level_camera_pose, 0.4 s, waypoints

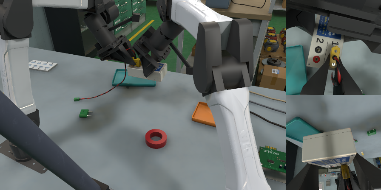R 20 380 699, -55 77 31, -41 7 -91, 65. L -36 352 705, 52 84 -17, -40 6 -91, 13. Camera 520, -1 57 82, 100 2 0
R505595425445577531459507409065 L491588426552584483460506409013

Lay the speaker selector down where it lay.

R505595424445578530460507409055 L491588426555581481461504408003
